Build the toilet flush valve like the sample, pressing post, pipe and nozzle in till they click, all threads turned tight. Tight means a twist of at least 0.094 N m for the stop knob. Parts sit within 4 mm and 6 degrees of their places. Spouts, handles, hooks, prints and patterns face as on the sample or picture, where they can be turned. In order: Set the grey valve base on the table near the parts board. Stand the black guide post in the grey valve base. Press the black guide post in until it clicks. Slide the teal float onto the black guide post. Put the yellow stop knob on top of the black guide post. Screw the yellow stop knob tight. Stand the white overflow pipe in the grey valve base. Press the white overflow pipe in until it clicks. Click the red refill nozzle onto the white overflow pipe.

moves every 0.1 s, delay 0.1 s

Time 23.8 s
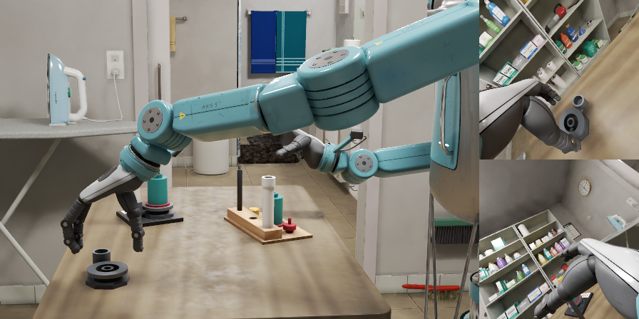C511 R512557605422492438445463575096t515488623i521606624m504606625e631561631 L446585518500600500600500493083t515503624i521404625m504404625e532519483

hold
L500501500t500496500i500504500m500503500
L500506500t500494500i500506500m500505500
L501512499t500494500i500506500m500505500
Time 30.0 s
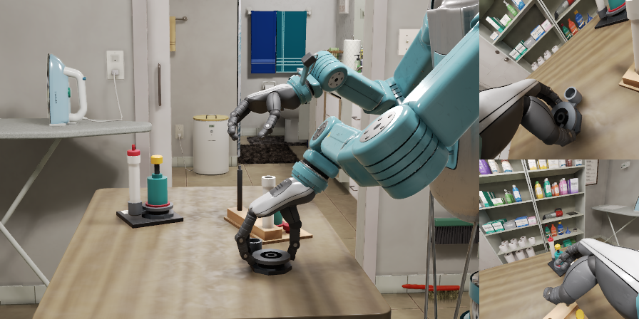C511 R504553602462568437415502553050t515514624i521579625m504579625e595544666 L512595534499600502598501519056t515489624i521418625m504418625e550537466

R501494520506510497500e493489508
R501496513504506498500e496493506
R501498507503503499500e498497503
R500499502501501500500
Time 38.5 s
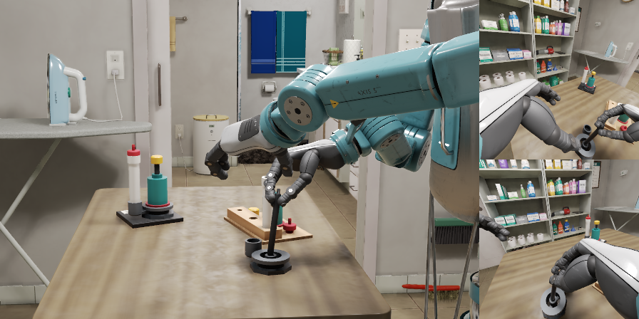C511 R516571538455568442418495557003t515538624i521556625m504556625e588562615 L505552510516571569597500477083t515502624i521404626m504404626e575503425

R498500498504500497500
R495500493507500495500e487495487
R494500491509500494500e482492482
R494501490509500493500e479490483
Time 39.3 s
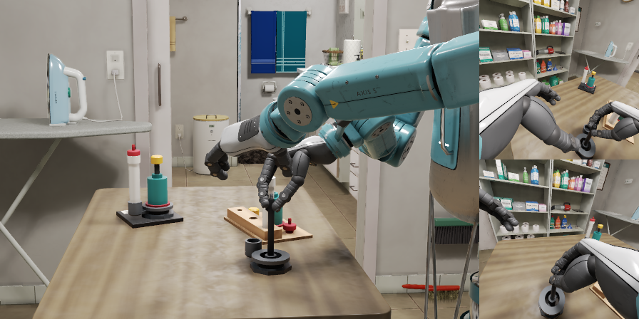C511 R514572534464582455418494556003t515538624i521556625m504556625e577558606 L505552510516571569597500477083t515502624i521404626m504404626e575504425

hold
R500503499t500509497i500493498m501496498
R500505500t500503499i500498499m500499499e495498503
R500505500t500499500i500501500m500501500e492496505
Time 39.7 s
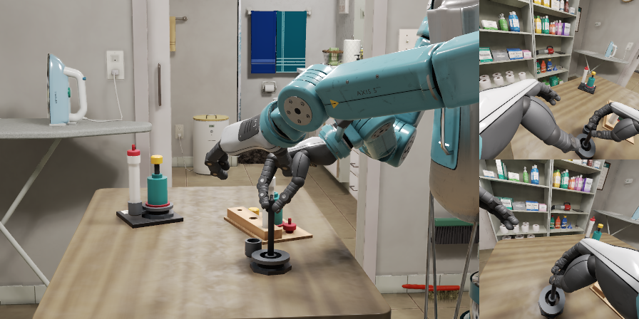C511 R514573534464582455418494556004t515538624i521557625m504556625e577558606 L505552510516571569597500477083t515502624i521404626m504404626e575503425

R499504501t500499500m500501500e493496505
R500502500t500498500i500502500m500502500e494497503
R500499500t500498500i500502500m500503500e492497503
Rt500494500i500506500m500506500e492496503
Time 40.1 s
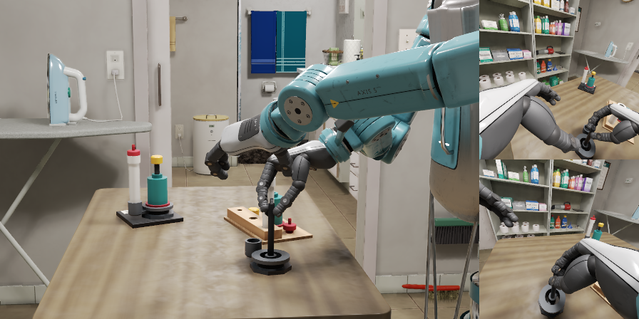C511 R514574534464582455418494556007t515536624i521558625m504558625e574556608 L505552510516571569597500477083t515502624i521404626m504404626e575503425

R500499500501499500500t500489500i500511500m500511500
R499501499505497500500t500485500i500515500m500515500
R499504497509495499500t500482500i500517500m500517500e489494498
R499505496510493499500t500482500i500518500m500517500e483489499
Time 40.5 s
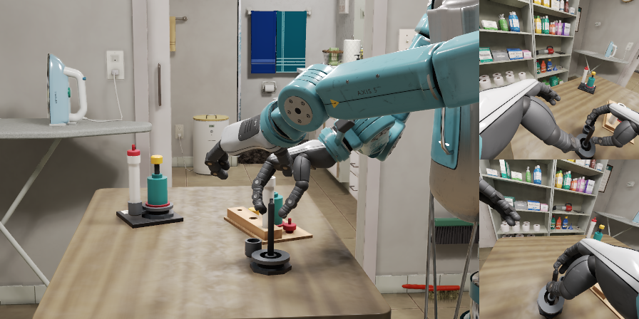C511 R513574534465584458416492554034t515523624i521572625m504572625e571555609 L505552510516571569597500477083t515502624i521404626m504404626e575503425

R498505496510493500500t500481500i500518500m500517500e481487500
R498506496510493500500t500484500i500515500m500516500e481485499
R498507495510493499500e481484497
R498507495511493499500e482485495 L500500500
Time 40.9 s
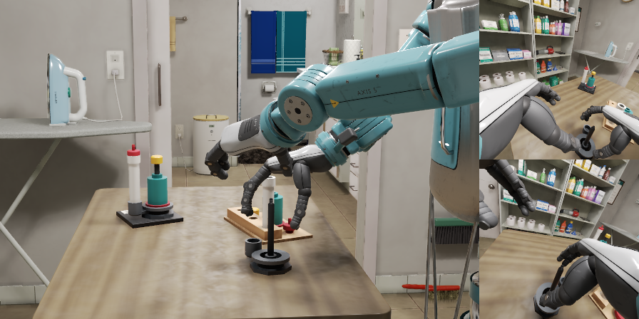C511 R513577532469590468411485543078t515501624i521594626m504593625e564549609 L505552510516571569597500477083t515502624i521404626m504404626e575503425

R498508496511493499500e487489494
R498509496510493499500
R498509496510493500500
R499510497511493500500
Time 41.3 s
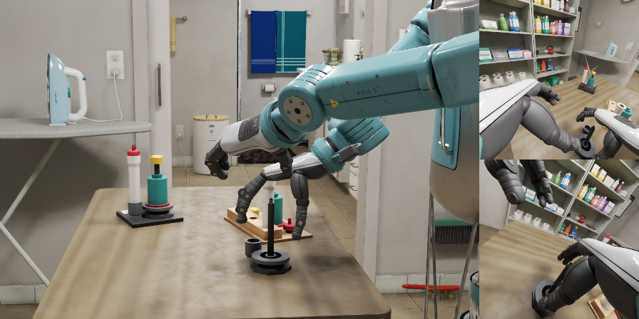C511 R512581531473594480407480530083t515498624i521596626m504596625e558545606 L505552510516571569597500477083t515502624i521404626m504404626e575503425

R499510499511493500500
R500509500510493499500
R500508501510493499500
R500508503510493500500
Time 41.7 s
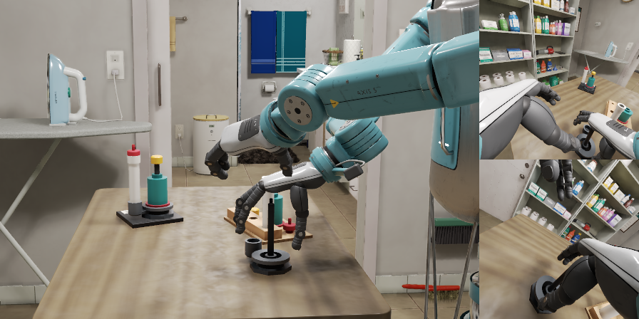C511 R512585531475596491405477519083t515498624i521596626m504596625e557543604 L505552510516571569597500477083t515502624i521404626m504404626e575503425

R501508503510494500500
R501509502506496500500
R500510501
R500511501
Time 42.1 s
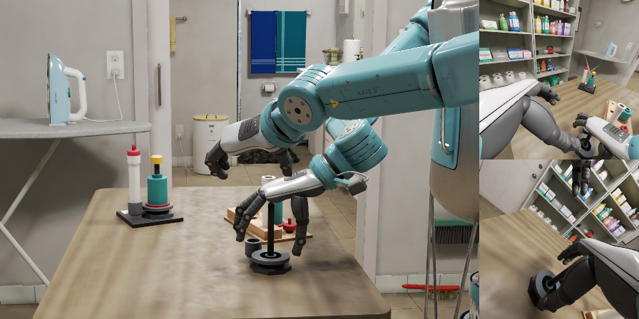C511 R512588532475597501403475507083t515498624i521596626m504596625e556542603 L505552510516571569597500477083t515502624i521404626m504404626e575503425

R501514501
R500515501e508507499
R501516501e509509499
R501517502e507507499
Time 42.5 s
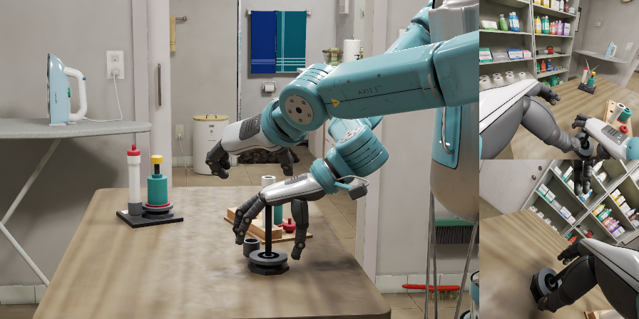C511 R512590532474596501404474507083t515498624i521596626m504596625e558543603 L505552510516571569597500477083t515502624i521404626m504404626e575503425

hold
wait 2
R501519502
R501521502
hold
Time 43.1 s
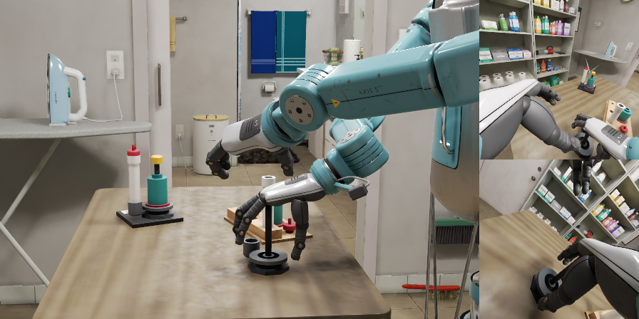C511 R512590532473596500404473507083t515498624i521596626m504596625e559544603 L505552510516571569597500477083t515502624i521404626m504404626e575503425

hold
R501508502t500503500i500498500m501497500
R501496502t500509500i500492500m501491500
R499487501t500502500i500499500m500499500
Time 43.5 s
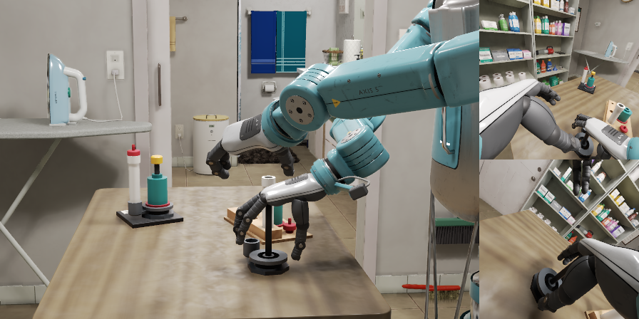C511 R512590532474596500404474507082t515499624i521595626m504596625e559544603 L505552510516571569597500477083t515502624i521404626m504404626e575503425

R500477501500501499500t500507500i500496500m500498500
R501466504496502499500t500502500i500498500m500498500e491492507
R501458511492503499500t500504500i500496500m500495500e486488517
R502459524489504499500t500503500i500496500m500495500e489491531
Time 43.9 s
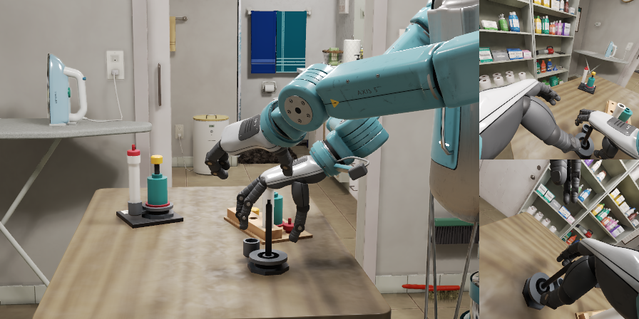C511 R512581533476597499403476509069t515506624i521590626m504591625e556542605 L505552510516571569597500477083t515502624i521404626m504404626e575503425

R504466537488504499500i500496500m500496500e496498542
R505478547489504499500t500506500m500498500e505504551
R506489552489504499500t501514499i500492499m500495499e512505557
R506494553490504499500t500502500i500498500m500499500e518502560
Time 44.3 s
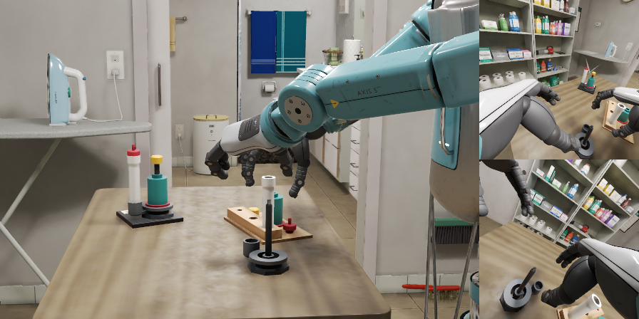C511 R514566547476596484404479518061t515509624i521585626m504586625e554541622 L505552510516571569597500477083t515502624i521404626m504404626e575503425

R506495554490504499500t500496500i500501500e523498560
R507495554490503499500e527494560
R507495554490503499500t500496500e532489560
R506495554490504499500e537483559
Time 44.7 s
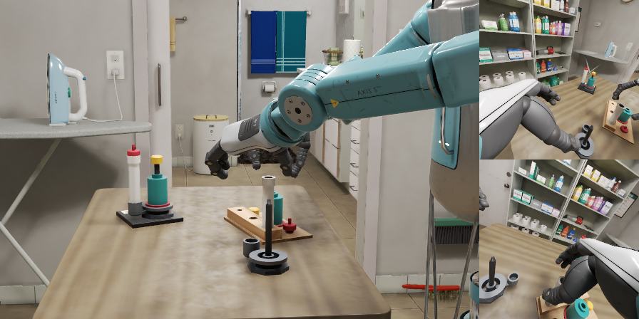C511 R517563566476593472405483525057t515512624i521583625m504584625e564540648 L505552510516571569597500477083t515502624i521404626m504404626e575503425

R506498553489504499500e542476557
R505507551488505499500e547472553
R504517547486505499500
R501530534486505499500
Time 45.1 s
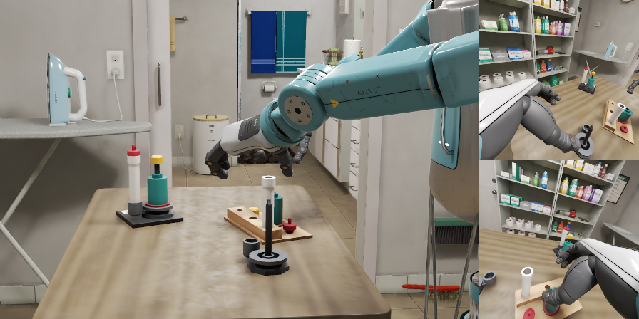C511 R520563591475587457406490533060t515510624i521584625m504584625e582531672 L505552510516571569597500477083t515502624i521404626m504404626e575503425

R499539518487505499500
R498536505490503499500
R498525499494502499500
R499513498
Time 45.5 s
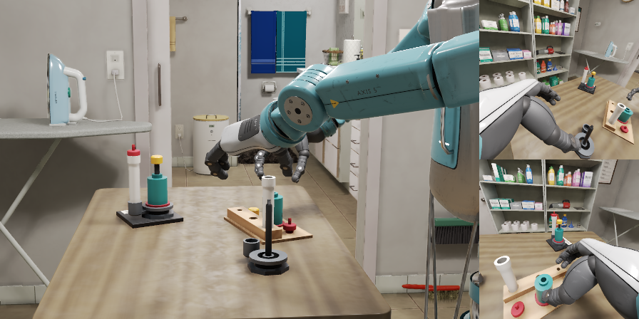C511 R520576600473578443409498540060t515510624i521584625m504584625e595528678 L505552510516571569597500477083t515502624i521404626m504404626e575503425

hold
R500501500500500500500
hold
hold
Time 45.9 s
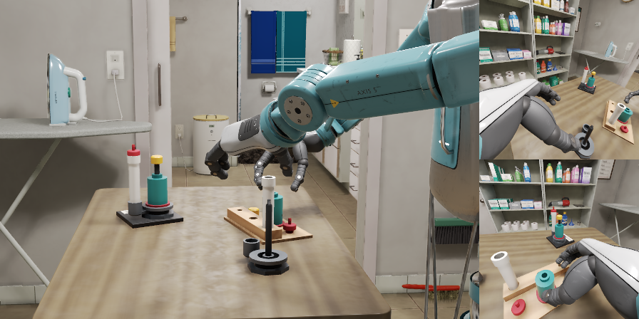C511 R519579600473576441409500541060t515510624i521584625m504584625e595530677 L505552510516571569597500477083t515502624i521404626m504404626e575503425

R498504497t500503500i500497500m500497500
R496509493t500505500i500495500m500495500
R495512490t500505500i500495500m500495500
R495513490t500505500i500495500m500495500
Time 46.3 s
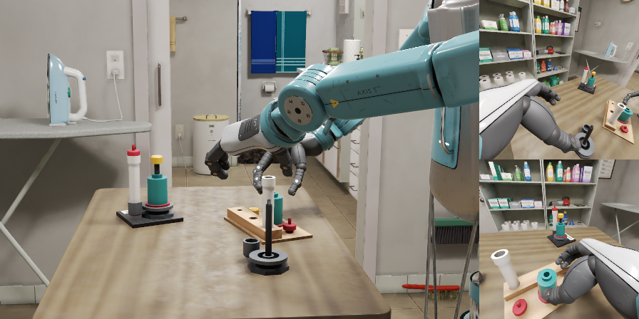C511 R518582598473576441409500541053t515513624i521581625m504581625e595532676 L505552510516571569597500477083t515502624i521404626m504404626e575503425

R496512491t500504500i500495500m500495500
R497510492t500504500i500495500m500495500
Rt500504500i500495500m500495500
Rt500504500i500495500m500495500
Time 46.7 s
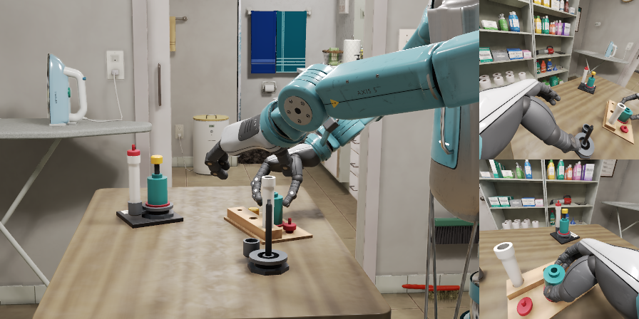C511 R517587594473576441409500541042t515518624i521575625m504575625e593537671 L505552510516571569597500477083t515502624i521404626m504404626e575503425

Rt500504500i500495500m500495500
R500500500t500501500i500495500m499500500
Rt500502500i500499500m500499500
R500499500t500508499i500496499m500498499
R500492500t501514497i500493498m500495498e495494504
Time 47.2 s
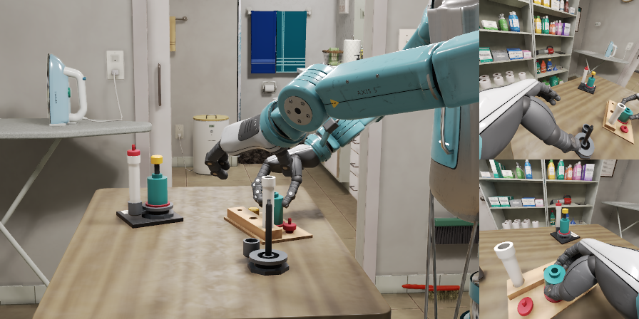C511 R517587594473576441409500541037t515519625i521570626m504572625e593537671 L505552510516571569597500477083t515502624i521404626m504404626e575503425

R499483500500499500500t501515497i500491498
R500479500t501516497i499490498m500494499
R500481500t501515497
R500488500
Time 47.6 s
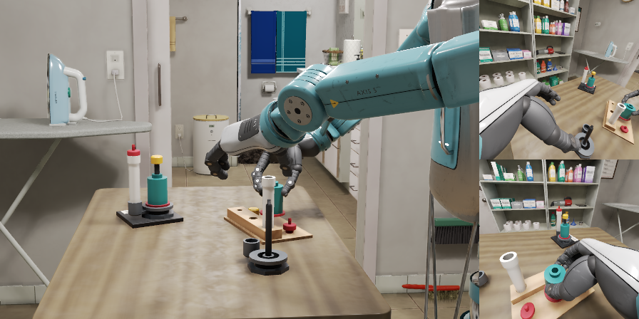C511 R517580594474577441409500541035t515521624i521570625m504571625e591534673 L505552510516571569597500477083t515502624i521404626m504404626e575503425

hold
hold
hold
R500490500
R500478499
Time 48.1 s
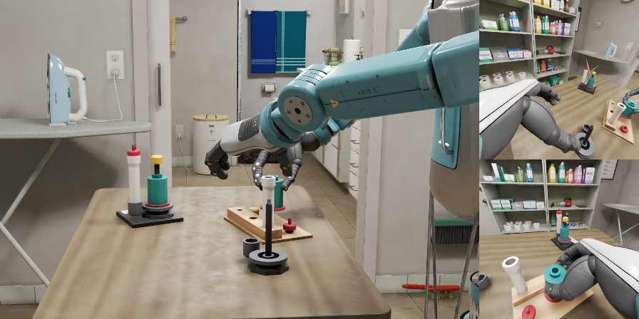C511 R517578594474576441409500540035t515521624i521570625m504571626e591533674 L505552510516571569597500477083t515502624i521404626m504404626e575503425

R499463497
R497453493
R494450485501500500500e473492494
R490454477e463498484
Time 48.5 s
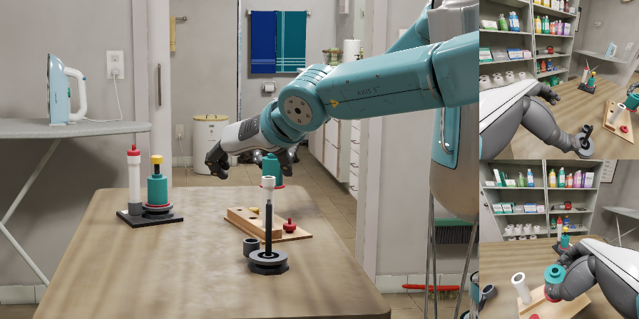C511 R516564593474576441409500541034t515521624i521570626m504571626e587530675 L505552510516571569597500477083t515502624i521404626m504404626e575503425

R486468465e457508470
R483482455e456515457
R485493449e461517450
R489499447e467515448
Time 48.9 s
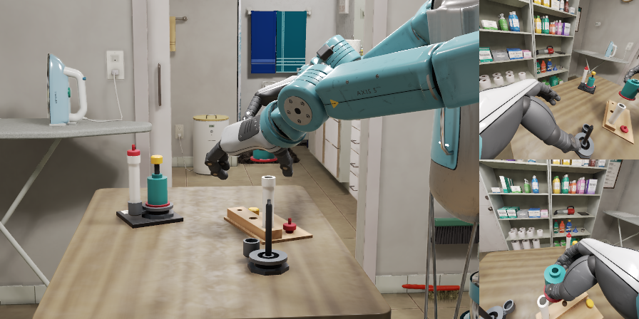C511 R510549579474577442409500541034t515521624i521570625m504571626e570532663 L505552510516571569597500477083t515502624i521404626m504404626e575503425

R496502445500500500500e473513447
R501502445e478511446
R506502445e483508446
R509503447501500500500e488506448
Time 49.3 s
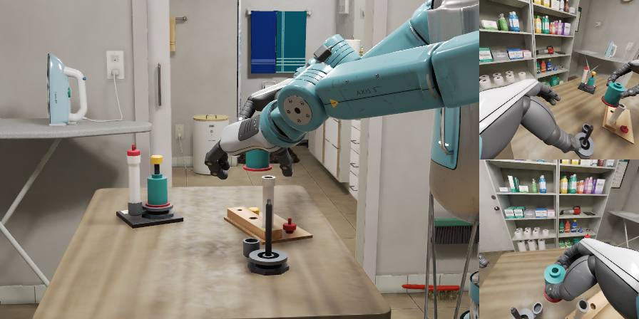C511 R508550555474577442409500541034t515521624i521570626m504571626e557538640 L505552510516571569597500477083t515502624i521404626m504404626e575503425

R510507455e494506456
R509511466e500506468
R505512481e503505484
R502510494e503503496
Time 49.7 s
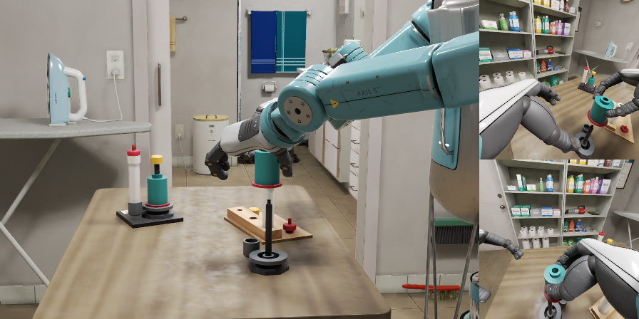C511 R511553536474578443409499541034t515521624i521570626m504571626e554541621 L505552510516571569597500477083t515502624i521404626m504404626e575503425

R500506500
hold
R500500500
hold
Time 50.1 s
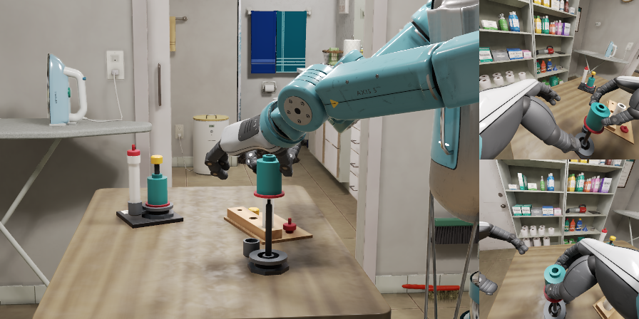C511 R512555534474578443409499541034t515521624i521570626m504571626e555541620 L505552510516571569597500477083t515502624i521404626m504404626e575503425

hold
R500502500
R500504500499500501500
R500505500
R500505501
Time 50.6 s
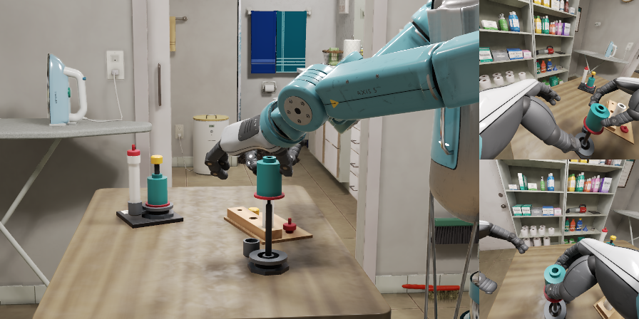C511 R512556534474578443409499540034t515521624i521570625m504571626e555542621 L505552510516571569597500477083t515502624i521404626m504404626e575503425

R500505500
R500505500
R500505500
R500505500
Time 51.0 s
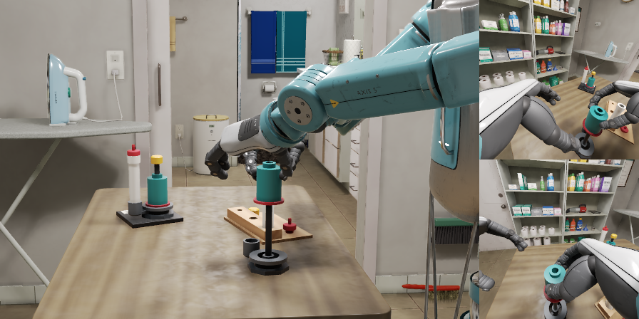C511 R512559534474577442409499540034t515521624i521570626m504571626e556543621 L505552510516571569597500477083t515502624i521404626m504404626e575503425

R500504500
R500504500
R500504500
R500504500
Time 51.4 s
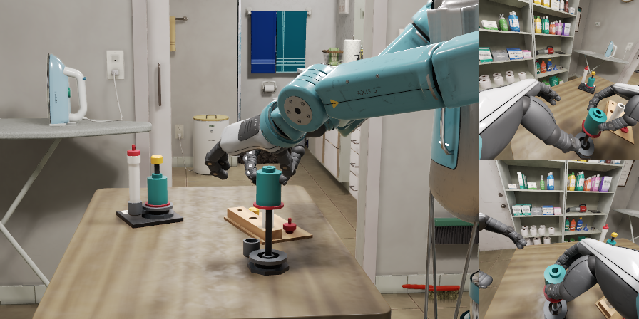C511 R512561534473577442409499541034t515521624i521570625m504571626e557544622 L505552510516571569597500477083t515502624i521404626m504404626e575503425

hold
hold
hold
R501509500
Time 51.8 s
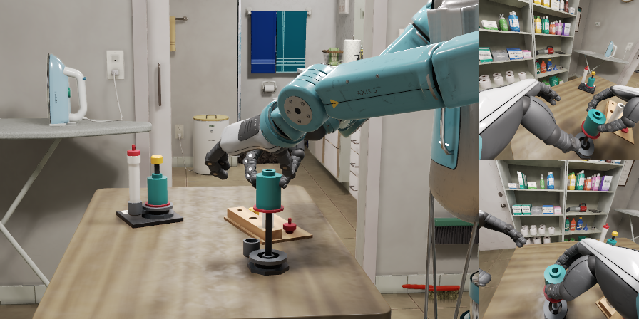C511 R512562534474577442409499541034t515521624i521570626m504571626e558544622 L505552510516571569597500477083t515502624i521404626m504404626e575503425

R501519500e504504502
R500530500e507506503
R499536501e510508503
R500533501e510508502
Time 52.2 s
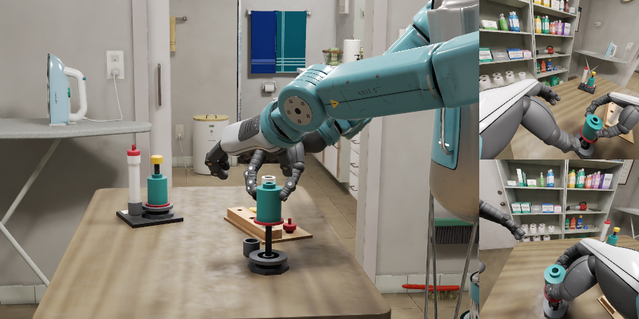C511 R512569534474577442409499540034t515521624i521570626m504571626e559546622 L505552510516571569597500477083t515502624i521404626m504404626e575503425

R501526500
R500519500
R500513500
R500506500
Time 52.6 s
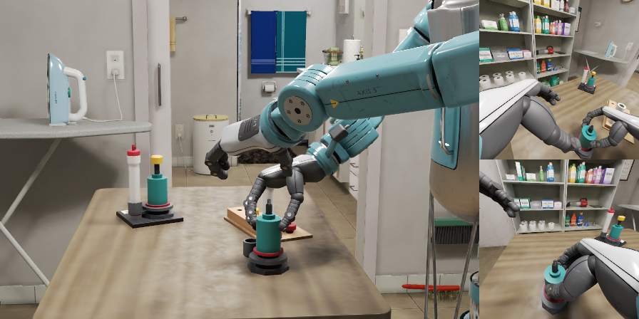C511 R512580534474577442409499541034t515521624i521570626m504571626e563549623 L505552510516571569597500477083t515502624i521404626m504404626e575503425

hold
hold
R500501501t500508499i500495499m500497499
R500499501t499500500i500499500m500500501
Rt500499500i500501500m500501500
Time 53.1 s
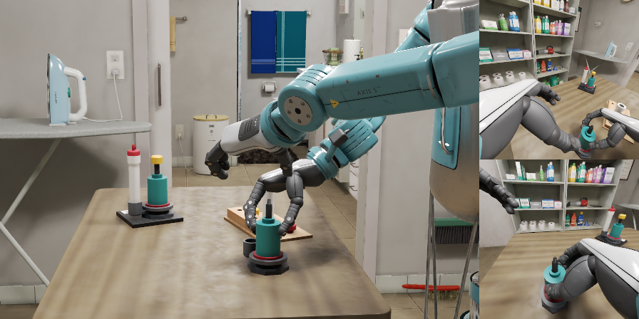C511 R512582534473577442409499540035t515520625i521570626m504571625e564549623 L505552510516571569597500477083t515502624i521404626m504404626e575503425

R501498501t500499500i500502500m500502500
R503492506t500499500i500502500m500503500
R505483512501498500500t500498500i500503500m500503500
R505474516505488500500t500493500i500508500m500507500e487483526
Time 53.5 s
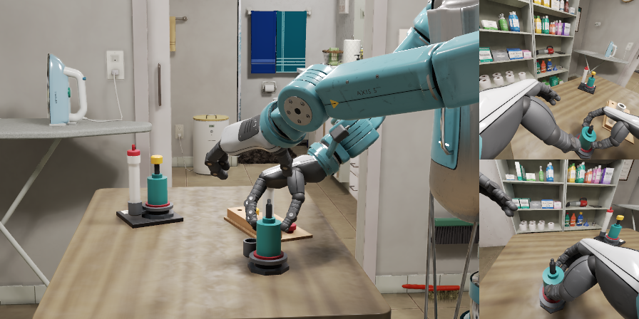C511 R513580536474577442408499540040t515518625i521572626m504574626e564549624 L505552510516571569597500477083t515502624i521404626m504404626e575503425

R503469517508477500500t500495500e478470537
R501469520511469500500t500497500e476460543
R500473525512466500500e479454545
R497480530512466500500e485450545
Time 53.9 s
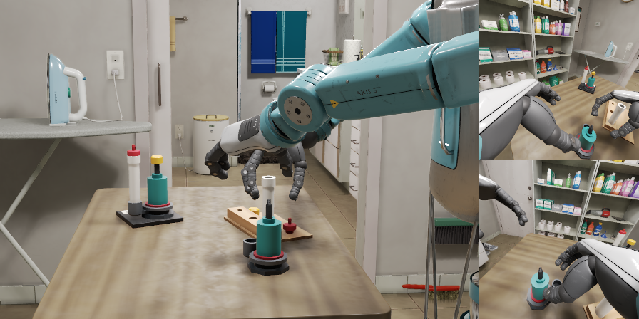C511 R515568544493585447400495506051t515513625i521580626m504580626e557538638 L505552510516571569597500477083t515502624i521404626m504404626e575503425

R495488535512466500500e491448542
R494492539511465500500
R493494542511465500500
R492495543510467501500e500454523
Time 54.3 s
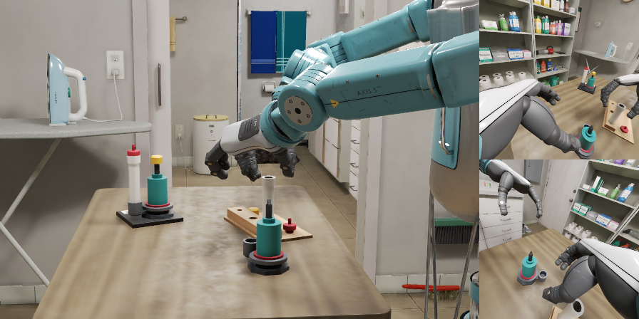C511 R514563560515592465410498456052t515513625i521580626m504580626e552517656 L505552510516571569597500477083t515502624i521404626m504404626e575503425

R492496542508468502500e502463517
R492496543507469503500
R492496545506468504500
R494496548504467505500
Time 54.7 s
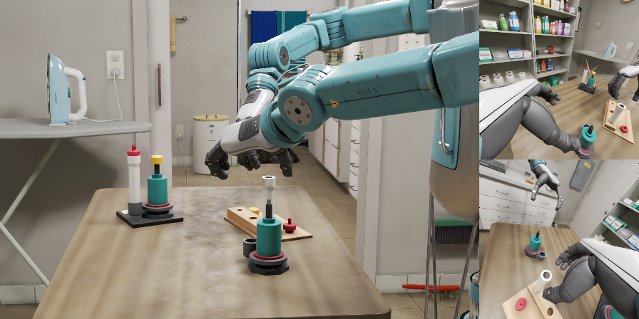C511 R512562577523596484435503424052t515513625i521580626m504580626e553502664 L505552510516571569597500477083t515502624i521404626m504404626e575503425

R495497551501466506500
R496503548499465507500
R496513541499464508500
R497526531499464508500e494512490
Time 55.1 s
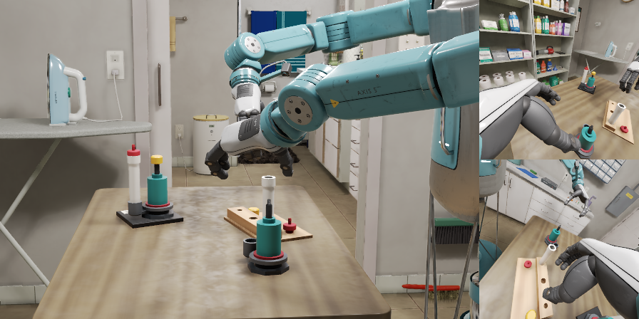C511 R509562601517598498485500401052t515513625i521580626m504580626e558504668 L505552510516571569597500477083t515502624i521404626m504404626e575503425

R498536522498465507500e489515483
R499543515498466507500e488518479
R500546510499467508500
R500541505499472507500
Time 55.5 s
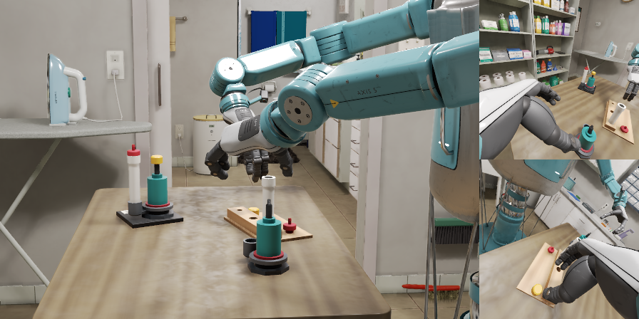C511 R508578610507600500536498407052t515513625i521580626m504580626e554510661 L505552510516571569597500477083t515502624i521404626m504404626e575503425

R501531502499480505500
R501519501500488503500
R500507500
hold
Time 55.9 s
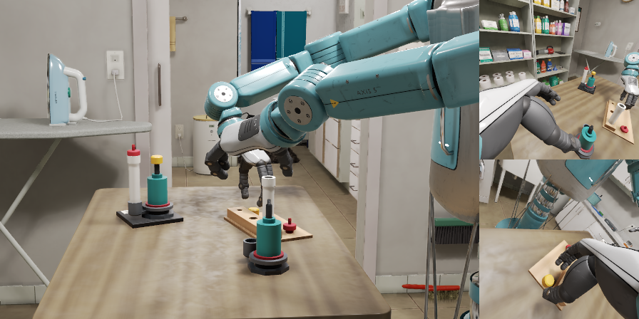C511 R508589611501600500559500419052t515513625i521580626m504580626e551517654 L505552510516571569597500477083t515502624i521404626m504404626e575503425

hold
R500506500t500505500i500496500m500496500
R499513499500500501500t500506500i500495500m500494500
R500515499t500506500i500495500m500494500
